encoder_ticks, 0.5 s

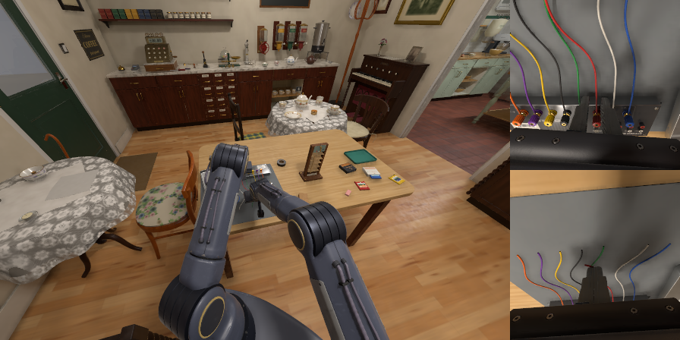R joints -51 79 -11 57 -11 31 14, 526 302 789, 37 33 -87, -67 74 0, 0. L joints 2 55 -36 64 9 42 10, 631 440 791, 24 17 -96, -58 82 0, 17. Torso joints 435. Camera 48 42 1457, 66 35 -66, 47 -88 0
1462,2941,1927,2691,1920,2396,2204,0,2065,2674,1634,2773,2150,2531,2158,17,435

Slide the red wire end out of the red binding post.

1462,2941,1926,2691,1920,2396,2204,3,2067,2675,1635,2771,2151,2532,2157,11,435
